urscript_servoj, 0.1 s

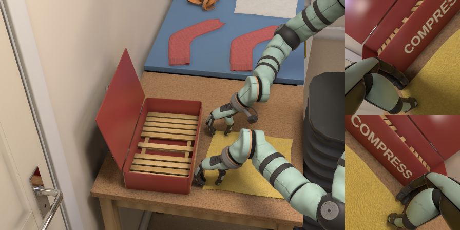R joints 43 17 -69 95 35 -100 111, 425 13 21, 3 0 -100, 100 0 3, 26, tips 12 20 104, 18 58 106, 3 59 105. L joints 16 45 -40 113 32 -78 79, 423 223 21, 3 0 -100, -100 -1 -3, 26, tips 13 -20 105, 18 -58 105, 3 -59 105. Torso joints 314. Base. Camera 303 1125 1039, 18 -74 -65, -98 -21 -4
servoj([0.7565, 0.3031, -1.2007, 1.6585, 0.6137, -1.7423, 1.9356]) # right
rq_move(172) # right
set_thumb([0.012, 0.020, 0.104]) # right
set_index([0.018, 0.058, 0.106]) # right
set_middle([0.003, 0.059, 0.105]) # right
servoj([0.2734, 0.7891, -0.7029, 1.9766, 0.5541, -1.3590, 1.3721]) # left
rq_move(174) # left
set_thumb([0.013, -0.020, 0.105]) # left
set_index([0.018, -0.058, 0.105]) # left
set_middle([0.003, -0.059, 0.105]) # left
set_torso([0.314])
set_base([0.000, 0.000, 0.0000])

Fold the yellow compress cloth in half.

servoj([0.7548, 0.2985, -1.2174, 1.6180, 0.5837, -1.6889, 1.9266]) # right
rq_move(171) # right
servoj([0.2746, 0.7750, -0.7147, 1.9361, 0.5290, -1.3209, 1.3600]) # left
rq_move(172) # left
set_thumb([0.013, -0.020, 0.104]) # left
set_middle([0.004, -0.058, 0.105]) # left
